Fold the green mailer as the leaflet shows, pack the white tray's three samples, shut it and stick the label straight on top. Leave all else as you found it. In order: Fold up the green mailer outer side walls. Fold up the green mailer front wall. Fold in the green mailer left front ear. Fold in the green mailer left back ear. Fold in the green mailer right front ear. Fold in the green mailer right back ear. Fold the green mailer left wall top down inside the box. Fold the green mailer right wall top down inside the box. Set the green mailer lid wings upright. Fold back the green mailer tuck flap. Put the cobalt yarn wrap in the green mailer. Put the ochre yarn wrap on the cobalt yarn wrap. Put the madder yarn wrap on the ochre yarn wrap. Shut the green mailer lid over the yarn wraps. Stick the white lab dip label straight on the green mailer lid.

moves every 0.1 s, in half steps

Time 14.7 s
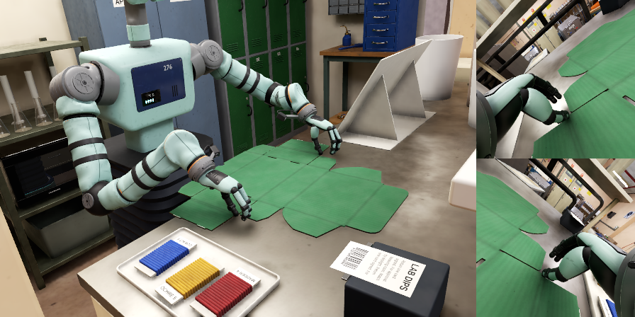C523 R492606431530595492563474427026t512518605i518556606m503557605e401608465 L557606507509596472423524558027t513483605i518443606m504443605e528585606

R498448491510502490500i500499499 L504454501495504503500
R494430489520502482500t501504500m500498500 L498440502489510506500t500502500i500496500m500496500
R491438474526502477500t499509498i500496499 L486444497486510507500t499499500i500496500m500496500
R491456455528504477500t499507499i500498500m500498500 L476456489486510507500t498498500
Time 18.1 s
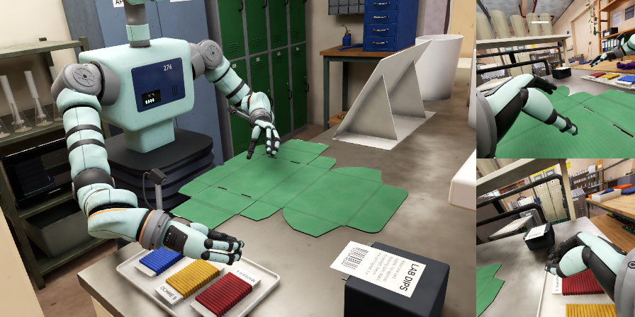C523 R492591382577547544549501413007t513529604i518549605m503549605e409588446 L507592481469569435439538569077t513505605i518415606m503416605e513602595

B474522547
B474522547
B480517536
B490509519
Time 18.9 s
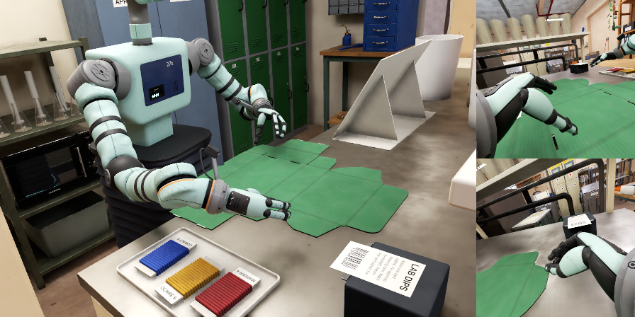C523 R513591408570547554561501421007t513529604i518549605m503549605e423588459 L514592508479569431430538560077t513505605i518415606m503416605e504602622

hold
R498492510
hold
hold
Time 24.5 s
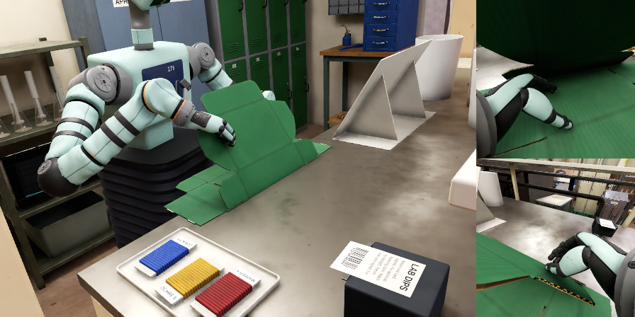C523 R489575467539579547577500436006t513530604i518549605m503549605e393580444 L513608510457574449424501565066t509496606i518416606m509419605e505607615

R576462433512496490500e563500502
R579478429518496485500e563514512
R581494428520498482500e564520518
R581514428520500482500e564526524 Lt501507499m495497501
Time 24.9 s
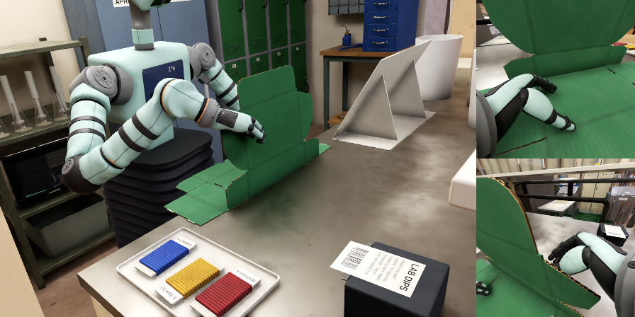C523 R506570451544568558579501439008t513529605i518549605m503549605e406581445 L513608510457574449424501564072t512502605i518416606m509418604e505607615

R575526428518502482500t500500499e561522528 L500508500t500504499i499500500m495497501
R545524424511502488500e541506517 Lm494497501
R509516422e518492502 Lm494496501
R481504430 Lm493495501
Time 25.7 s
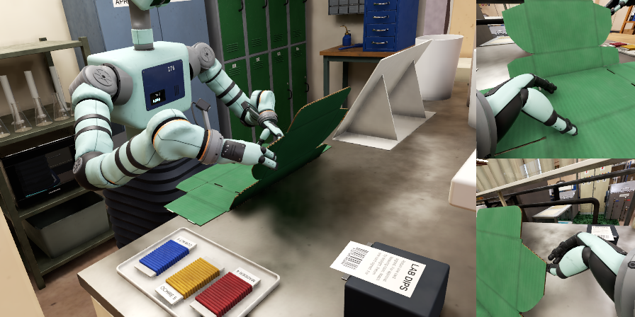C523 R507573422550559564579500439007t513529604i518549605m503549605e411579445 L513607510457574448424501564077t512506604i518416606m507417605e505607615

hold
Lm489494500
Lm490494500
hold
Lm489493500
R504498501
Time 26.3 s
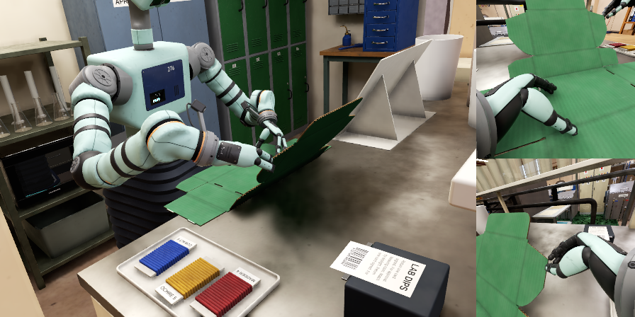C523 R506573421550559564579500438007t513530604i518549605m503549605e411579445 L513607510457574448424501565077t512506604i517416606m506417605e505607615

R506500501 Lm488493500
hold
Lm487492499
hold
Lm487492499
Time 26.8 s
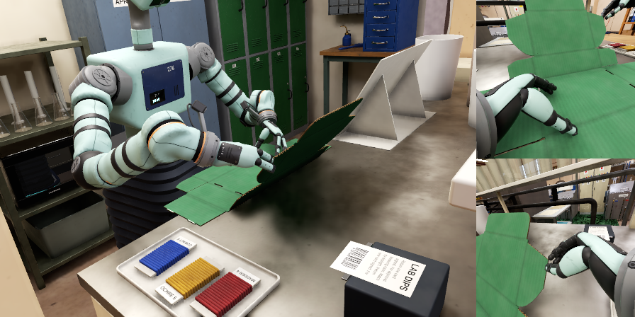C523 R506573421550559564579500438007t513530604i518549605m503549605e411579445 L512607510457574448424501565077t512506604i517416606m504417605e505607615

R487482512498500502500 L505506503m487492499
R461456530493500505500 L505494503
R440450548490498506500 L505474503505498505500
R427464560488498508500e426494490 L502450502m490496499
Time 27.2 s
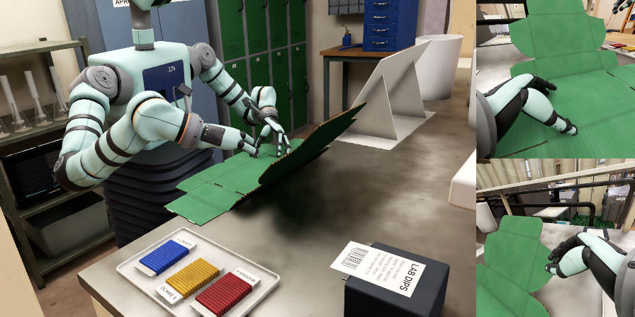C523 R497566428548564560579499438007t513530604i518549605m503549605e402577443 L513603510456574449423499564081t512506604i517416606m493410605e507605614

R422488565488498508500e422504499 L498432502m502502500
R422510565488496508500e421510507 L497428503m508505501
R428528566488496508500e427516515 L497444503m510506501
R441540571488496510500e436520519 L498474502
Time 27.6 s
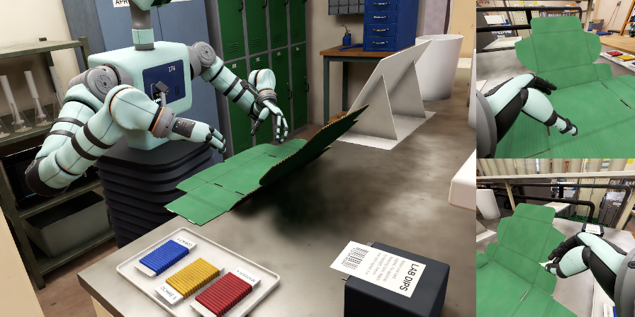C523 R481571442544573553579497439007t513530604i518549605m503549605e384580444 L513591510456574450423498564078t512506604i517416606m500414605e514599610

R471544577488496510500e466518515 L500492502m505502500
R511540580485496511500e507512506
R546532578485498511500e550506497
R571520569486498509500e581504493
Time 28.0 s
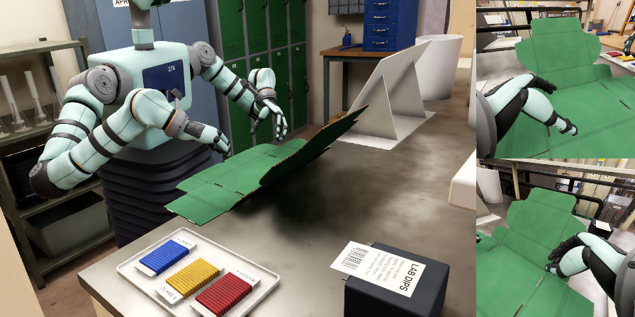C523 R486580458537581545580497440007t513530604i518549605m503549605e385583446 L513590510456574450423498564078t512506604i517416606m504416605e514599609

R581512559488498508500e599502495
R584510555489498506500e604502502
R586510556489498506500e606502511
R586508556489498506500e608500522
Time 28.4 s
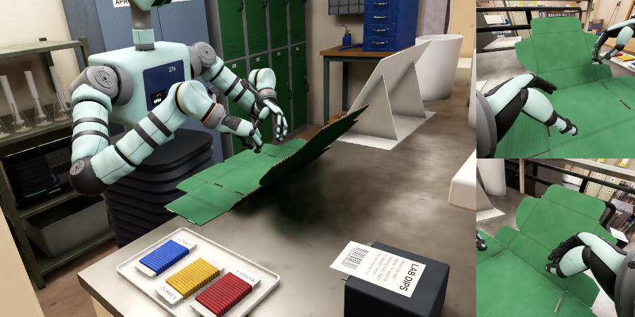C523 R505583469531587538581496442007t513530604i518549605m503549605e407583446 L513590510456574450423498564078t512506604i517416606m504416605e515599609

R586508556489500506500
R586508556489500506500
R586510556489500506500 L500498502
R586510554489500506500
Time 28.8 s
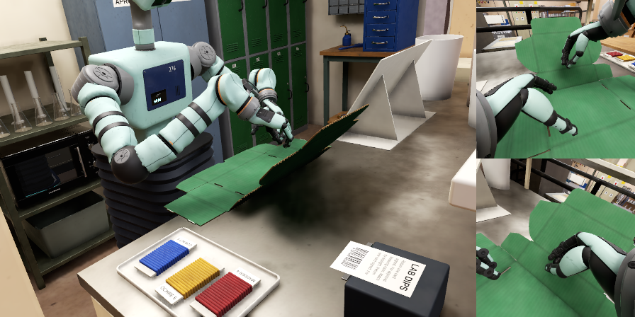C523 R525586481526591531582496443007t513530604i518549605m503549605e429581453 L513590510456574450423498564078t512506604i517416606m504416605e514599609

R567506541491498502500
R530502521
R503498505498500500500
hold
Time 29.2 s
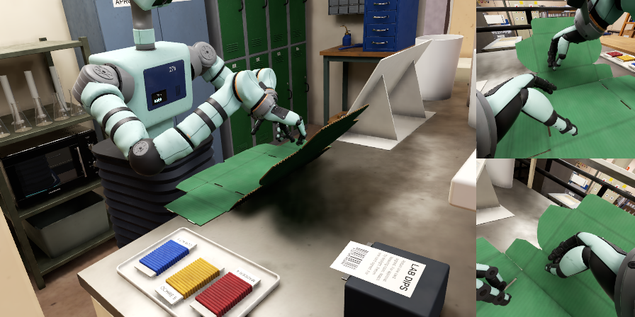C523 R531587485525593528582495444007t513530604i518549605m503549605e438579458 L513590510456574450423498564078t512506604i517416606m504416605e514599609

hold
hold
hold
R496498501
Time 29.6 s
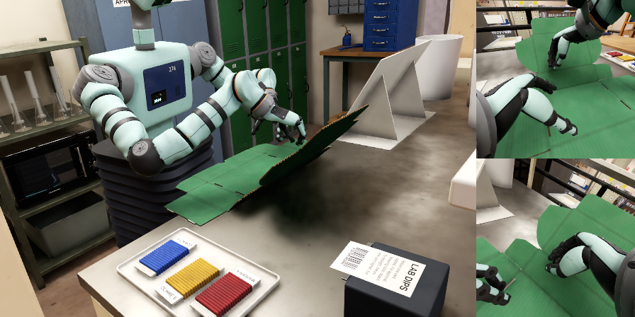C523 R531587485525593528582495444007t513530604i518549605m503549605e438579458 L513591510456574450423498564078t512506604i517416606m504416605e514599609

hold
hold
R498496500
hold
B499500499
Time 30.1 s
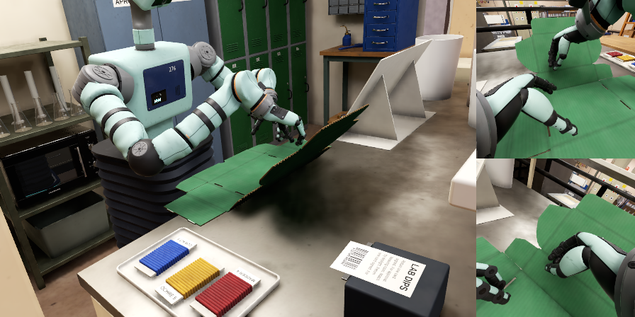C523 R531587484525593528582495443007t513530604i518549605m503549605e438579458 L513590510456574450423498564078t512506604i517416606m504416605e514599609

B492501489
B480503472
B470504457
B466505450
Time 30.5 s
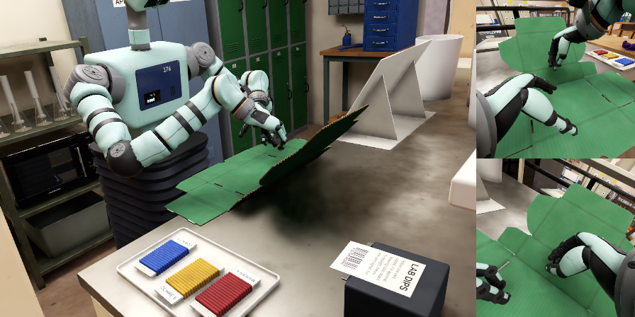C523 R515587480527593525577495436007t513530604i518549605m503549605e423579461 L500591507451574454430498571078t512506604i517416606m504416605e511599607

B469504454
B477503468
B490501486
hold
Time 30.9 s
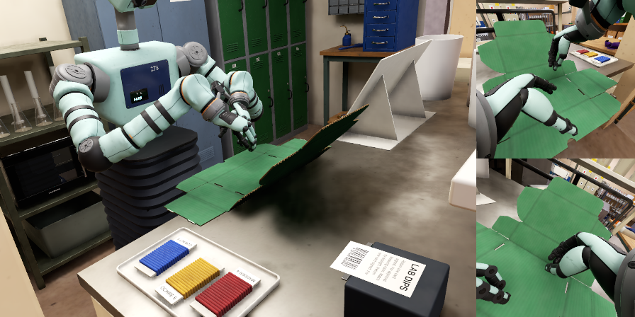C523 R500586479530593523571494430007t513530604i518549605m503549605e406579468 L488590507448574458436498577078t512506604i517416606m504416605e507599604

hold
hold
hold
hold
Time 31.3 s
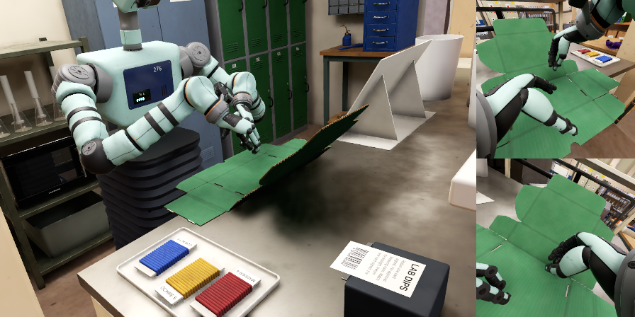C523 R502587478530593523571495430007t513530604i518549605m503549605e406579468 L489590506448574458436498577078t512506604i517416606m504416605e508599604

hold
hold
hold
hold
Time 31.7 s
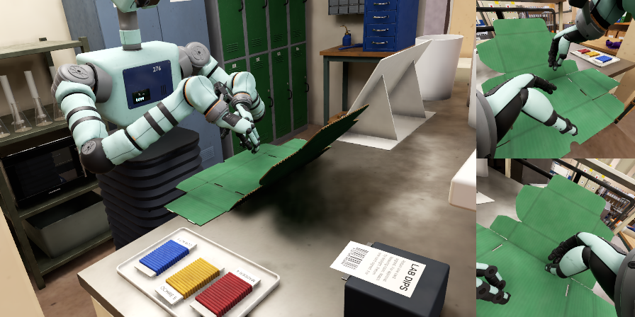C523 R502587478529593523571495430007t513530604i518549605m503549605e406579468 L489591506448574458436498577078t512506604i517416606m504416605e507599604

L499502514497496487500t500497500m500502500
L500508529493494476500t500495500i500502500m500505500
L501512533493492474500
L501512531494492472500t500496500m500505500
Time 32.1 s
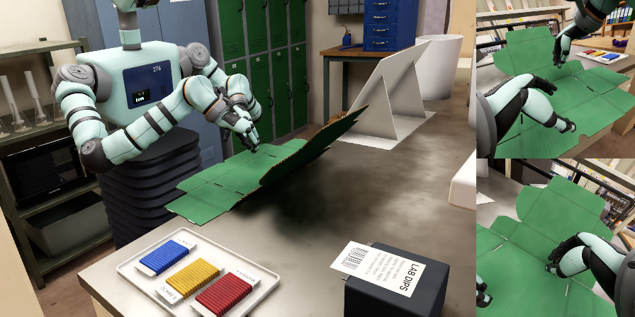C523 R502587478529593523571495430007t513530604i518549605m503549605e406579468 L490593511463580452433512573070t513501605i517418606m504420605e505602609

L502512529494492472500t500497500i500502499
L502514529493492474500t500495500i500503499m500505500
L502514529493492474500
L502512529494492472500t500495500i500505500m500505500
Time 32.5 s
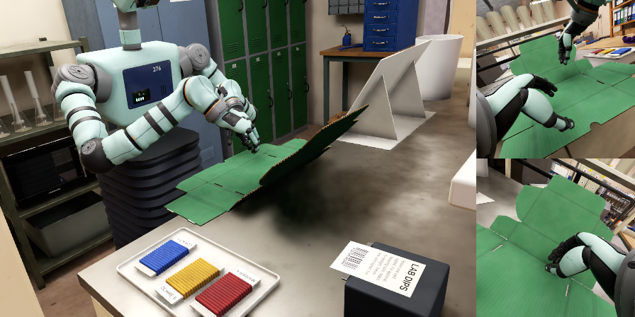C523 R502587478529593523571495430007t513530604i518549605m503549605e406579468 L492597517483583446433530568061t513497605i517421605m504425605e500606618

R500496502 L502512529494492472500i500506500
R500496502 L502514529492492472500t500496500i500506500m500504500
L500514529492492472500t500497500i500505500
L500514529493492474500t500495500
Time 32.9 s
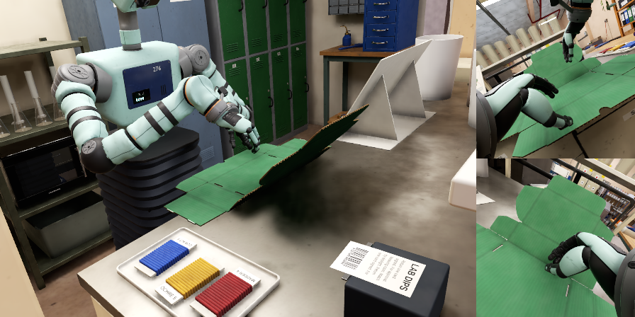C523 R502587478529593523571495430007t513530604i518549605m503549605e406579468 L493600524504581441437548561051t513492605i517428605m504429605e495609627

L502514529493492474500t501481498i500512500m500507499
L502512527493492474500t500497500i501504500m500503500
L500508516t501487498i500510499m500506499
L499502506499498496500t500507500i500497500m500499500
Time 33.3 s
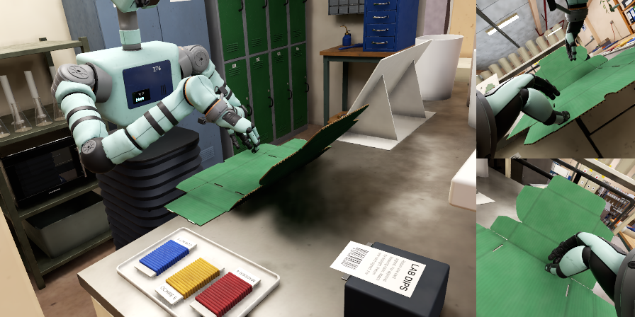C523 R502587478529593523571495430007t513530604i518549605m503549605e406579468 L494603528518577439442558557033t513481604i518437605m504434605e490610636

Li500497500
hold
hold
L498496502
R497496503
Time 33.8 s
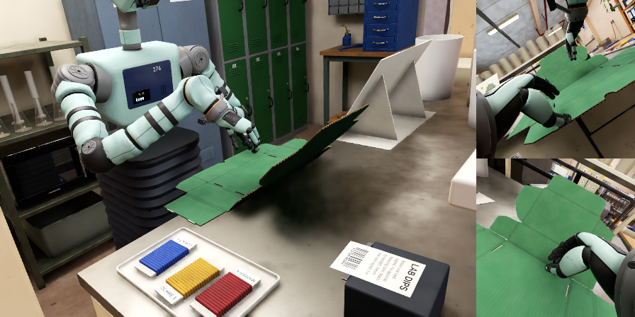C523 R502587478529593523571495430007t513530604i518549605m503549605e406579468 L494603528518577439442559557044t513489604i518433605m504432605e490610636

R495496503 L496496501
hold
hold
hold
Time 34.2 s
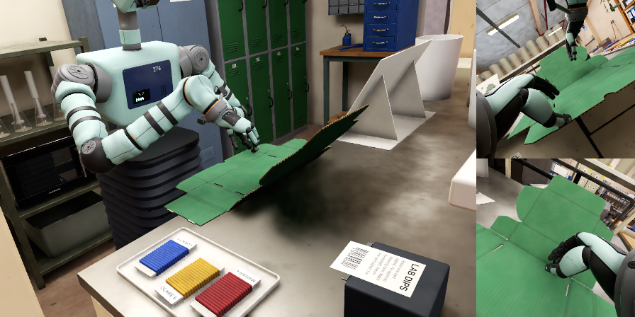C523 R502587478529593523571495430007t513530604i518549605m503549605e406579468 L494602528518577439442559557044t513489604i518433605m504432605e489610636

R502530498 L492514498493500492500
R505564495 L486530497487500487500e479504520
R503574497 L485534493485500484500
R500570500 L490534488487500485500
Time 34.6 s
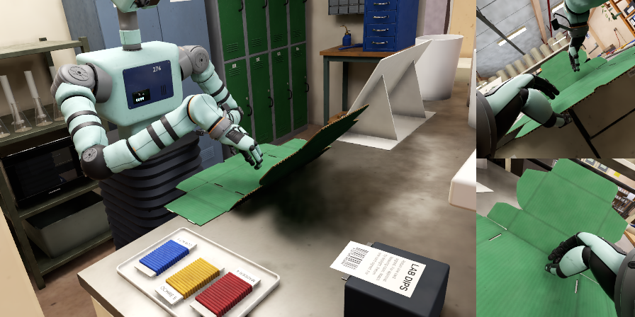C523 R503600478529593523571495430007t513530604i518549605m503549605e404584470 L492609527525569432448569551044t513489604i518432605m504432605e485611639

R498550502 L510524475492500490500
R498530502 L525508469495500495500
R498520500 L518480482498500500500
R498518500 L505452495502500502500e527492481
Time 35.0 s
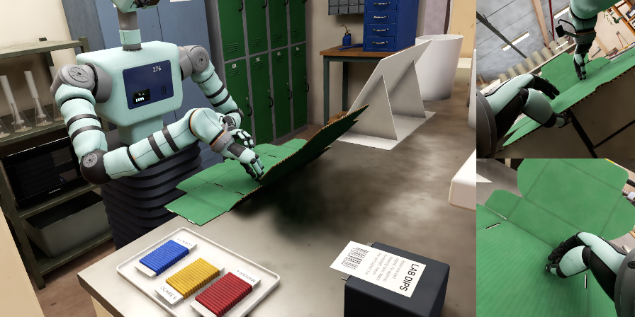C523 R503607477530593523571495430006t513530604i518549605m504549604e402588472 L496608522527567430450571549044t513489604i518432605m504432605e485612636

R498510502 L505438495505500507500e536490469
L513434487508500510500e539490455
Rm500500502 L521442478512500511500e541490445
Rt500501500i500498499m500501501 L527454471514500511500t500495501
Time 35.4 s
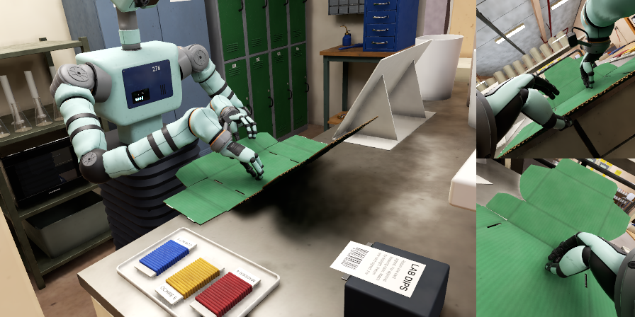C523 R503607477530593523571494430006t513531604i518549605m504550604e402588472 L499596519522573435445564554049t512494604i518432605m504432605e493610627

Rt500505498i500495498m500499500 L534466465515500514500t500493501
Rt500510496i500492497m500498499 L540474460515500516500t500491501
Rt501511496i500493498m499496500 L540486458515500518500t502489500e537474443
Rt501512495i499493497m499495499 L540496458515500516500t503487500
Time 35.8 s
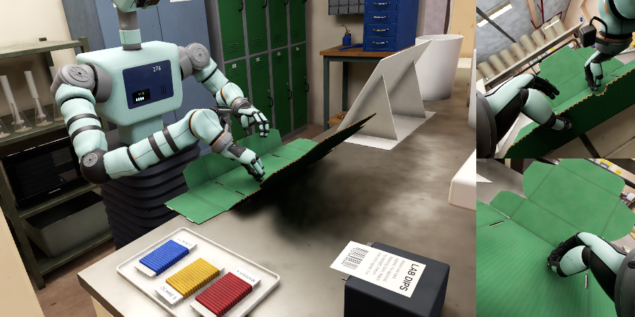C523 R503608477530593522571494430000t513537602i518545604m504550603e402589472 L507593511512582444438550561051t510496604i518432605m504432605e501606614

Rt502512495i499491496m500494499 L537506463515500514500t504486500
Rt502510496i499492497m500496500 L531510470513498513500t505486500
Rt502507497i500493497m500498501 L524514475510498510500t505487500
Rt501490503i500504501m499503504 L517516479507500508500
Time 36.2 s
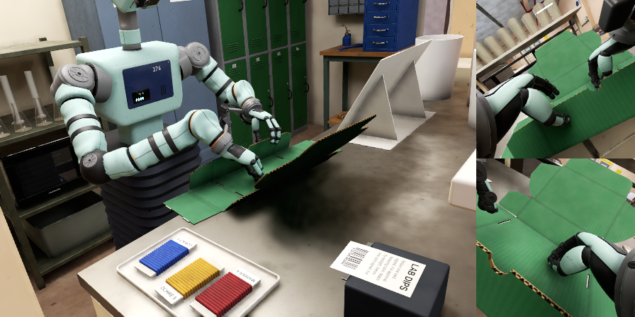C523 R503608477530593523571494430000t512539601i518545604m504547602e402589472 L513596505505588452435539565041t511486605i518432605m504432605e505602606

Rm499504504 L501502496t505492499
Ri500504501m499504505 L482484515
Rm500505505 L470480526498498500500t504497499
L464486531497498497500t502498500
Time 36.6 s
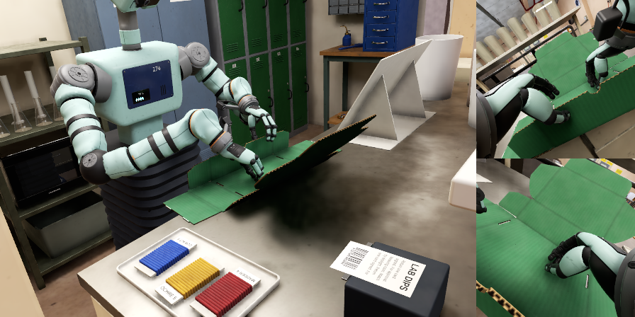C523 R503607477530593523571494430005t513530604i518549605m504546604e402589472 L509593508504588452434538565038t515483604i518432605m504432605e504602607

Rm500506504 L464494533493500492500t501500500
Rm499507504 L464500535492500492500i500501500m500501500e484516537
Rm499507504 L466506542491502496500t500501500
Rm499508505 L473508547490504498500t499501500i500503500m500502500
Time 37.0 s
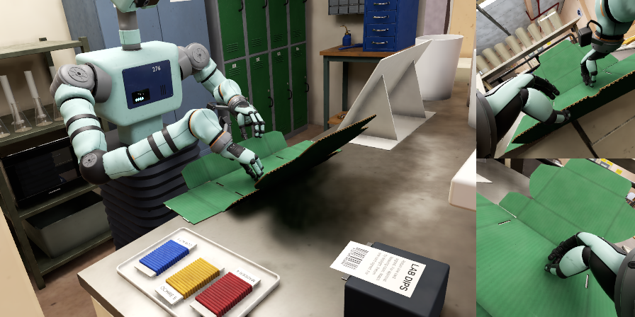C523 R503607477530593523571494430006t513529604i518549605m504547604e402589472 L502594517508584446437546562038t515483604i518433605m504433605e500606615

Rm499509505 L488494553489506504500t498499500i500501500m499500500
L502478554488506510500t498494499i500504500m500502500
Rm499510505 L507480534492504507500t498501500i500501500m500500501
L504492511t499503500i500501500m500502500
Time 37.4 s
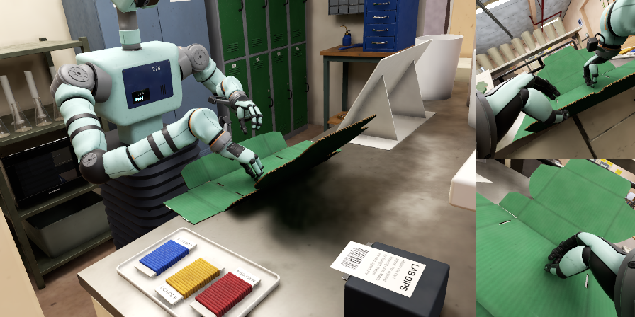C523 R502607477530593523571494430006t513529604i518549605m503547604e402589472 L502591526502580440437547562034t513482604i518436605m504434605e500605628

Rm500510505
Rm500511505
Lm500501500
Rm499512505
hold
Rm499513505 L502500498
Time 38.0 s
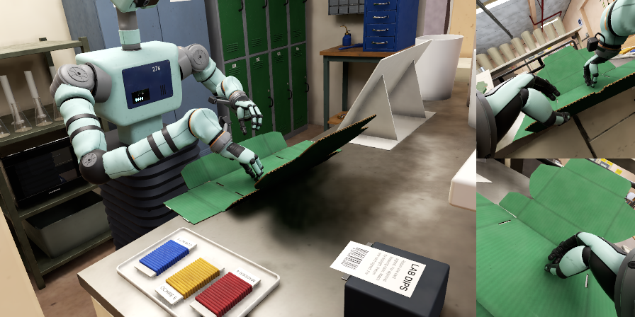C523 R502607477530593523571494430006t513529604i518549605m504547604e402589472 L502591526502580441437547562036t513485604i518436605m503436605e500605629

hold
Rm499513506
Rm499514506
hold
L501504496500502498500t500499500i500501500
Rm499515506 L506514491499504494500t501492499i500505499m500502499
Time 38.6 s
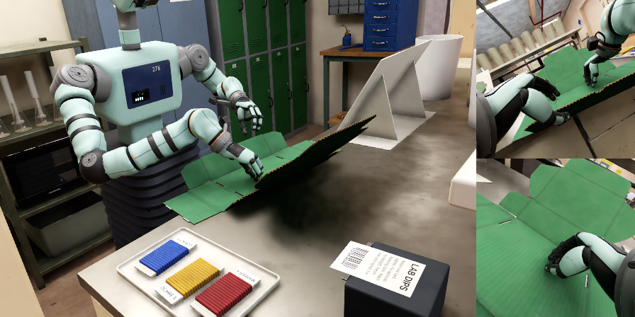C523 R502607477530593523571494430006t513529604i518549605m503548605e402589472 L502591525502580441438548562036t513485604i518436605m503436605e500605629

L509520488498506491500t500497500i500504500m500504500
L507520487496506491500t500495500i500503500m500502500
Rm499516506 L507520487496506491500t500501501i500500501
L509522488496506489500
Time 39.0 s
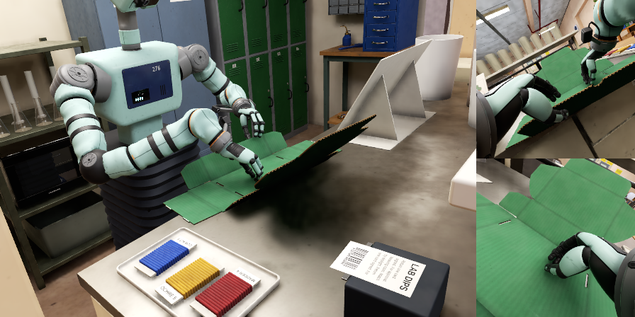C523 R502607477530593523571494430006t513529604i518549605m503548605e402589472 L504596522505579439444553563028t513480604i518440605m504439605e500604631

L506518491498504491500t500494499i500505499m500503500
Rm499517506 Lt500499500i500503500m500502500
Lt500497499i500503499m500501500
Lt500491498i500506499m500502499
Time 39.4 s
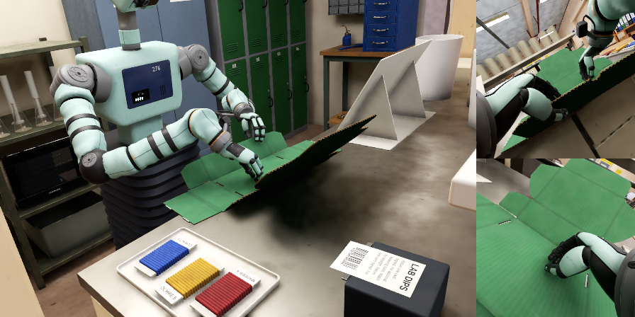C523 R502607477530593523571494430006t513529604i518549605m503548605e402589472 L505599521507578438447556564024t513478604i518443605m504440605e499605632

Rm500518506 Lt500497500i500504500m500504500
hold
Lt500501502i500502501m500503501
Rm499518506 Lt500499501i500503501m500504501
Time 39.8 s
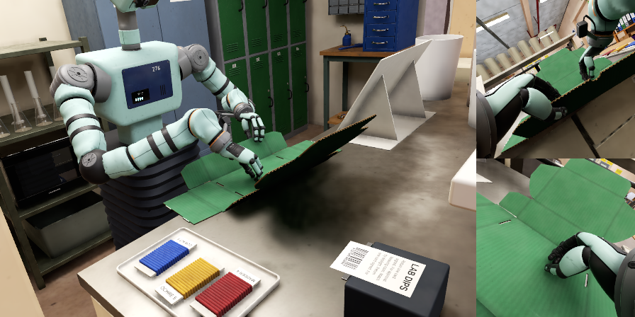C523 R502607477530593523571494430006t513529604i518549605m504548605e402589472 L505599521507578438447556564017t513475604i517447605m504444605e499605632

Lt500497500i500504500m500504500
Rm499519506 Lt500495500i500506500m500505500
Lt500495500i500506500m500506500
Lt500496500i500506500m500505500
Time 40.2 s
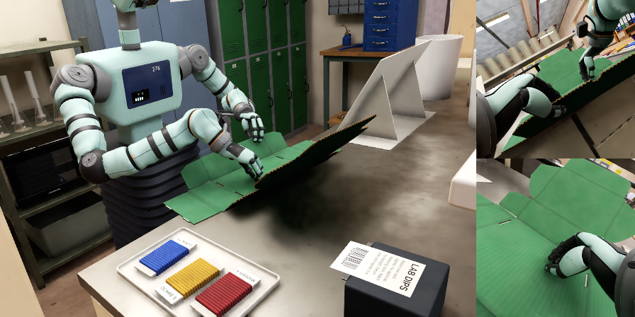C523 R502607478530593523571494430007t513529604i518549605m504548605e402589472 L505599521507578438447556564007t513471605i518452606m504450605e499605632

Lt500495500i500506500m500505500
Rm499519506 Lt500495500m500506500
L497500497500498500500t499500500i500502500m500505500
Rm499520506 L488500497500492500500t500495498i500505498m500501499e486514489
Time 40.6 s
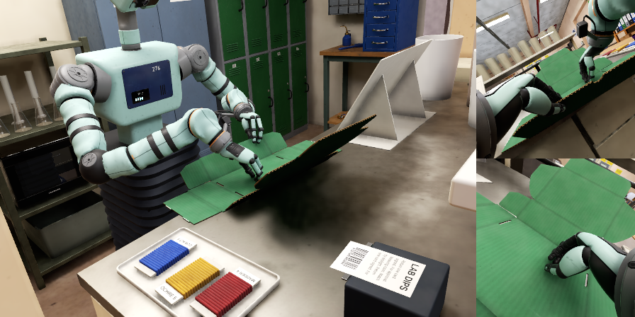C523 R502607478530593523571494430007t513529604i518549605m504549605e402589472 L504599521508578438447556563000t513469605i518456606m504455606e499605632

L482500498500490500500t502486494i499510496m500502497e475522482
L478498497500488500500t504479491i499513494m500505496e468528479
Rm499518506 L476496497500488500500t505478490i499512494e464528478
L476496497500488500500e462526477
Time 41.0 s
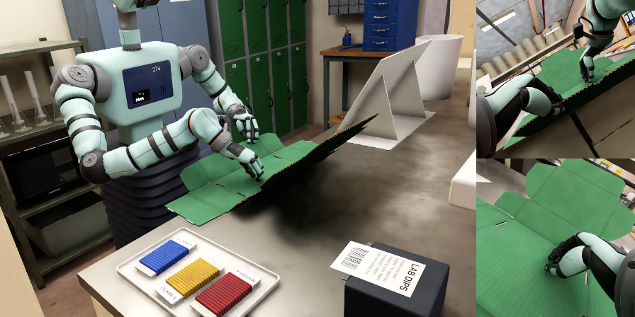C523 R502607477530593522571494430008t513529604i518549605m504552606e402589472 L501599521513578439441556558000t512468605i519459605m503457604e493610628

Rm499516505 L480496498500490500500t504479491i497511495m501503499e471518483
Rm499515505 Le486508491
Lt506479491
Rm498514505
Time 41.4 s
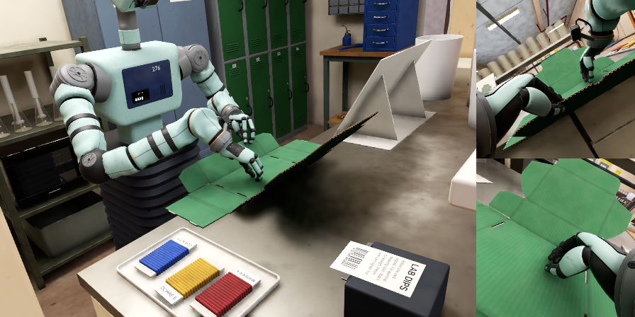C523 R502607477530593522571494430008t513529604i518549605m503552606e402588472 L499599521516578439439556555000t512469605i520460605m504457604e489613625

hold
Rm499513505 Lt502489496i497506497m500501499
Lt499500500i500499500m500499500
Rm499513505 Lt500501500i500499500
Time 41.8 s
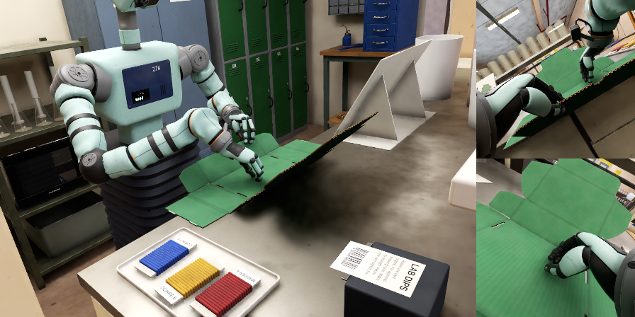C523 R502607477530593522571494430008t513529604i518549605m503551606e402588472 L499599521516578439439556555000t512470605i521458605m504456604e489613625

Lt500502500i500499500m500498500
Rm499512505 Lt501502500i500499501m500498500
Lt501502500i500498501m500497500
Lt501507500i500489501m500491501
Rm499511504 Lt500509500i500484501m500489501
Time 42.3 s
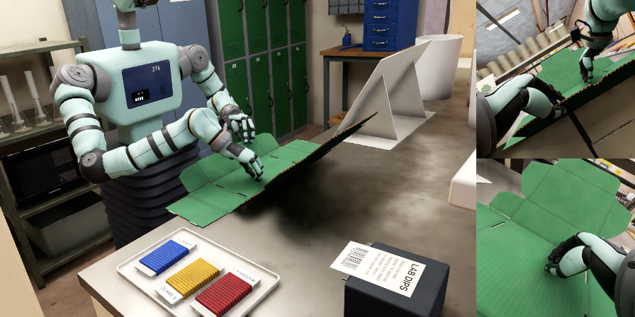C523 R502607477530593522571494430008t513529604i518549605m503551606e402588472 L498599521516578439439556556012t512475605i521452607m504450605e489613625

Lt500506500i498487500
Rm499510504 Li498494498m499496500
Lt501500500i498499499
Rm499510504
Rm499509504 Li499500500
hold
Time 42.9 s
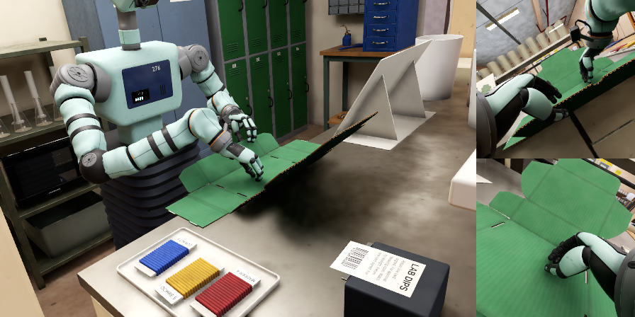C523 R502607477530593522571494430008t513529604i518549605m503551606e402588472 L498599521516578439439556556023t513479605i518443606m503443605e489613625

hold
hold
R500514502m499508504 L501490504503504513500
L502482511505508526500t500499500i500501500
L504478511506510530500
